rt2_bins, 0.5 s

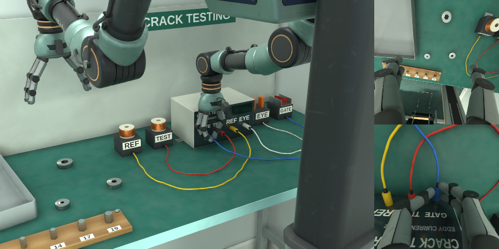R 507 -237 53, -3 0 -100, 4 100 0, 6, tips 0 -11 144, 12 12 146, -12 12 146. L 567 215 279, 0 0 -100, 0 -100 0, 126, tips 0 75 145, 12 -74 147, -12 -74 147. Base. Camera -446 597 616, 73 -56 -38, -61 -79 0

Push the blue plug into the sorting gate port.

0 130 127 128 128 128 128 255 128 133 125 128 124 126 128 123 126 128 128 128 128 128 128 0 128 128 128 128 128 128 128 128 128 128 128 128
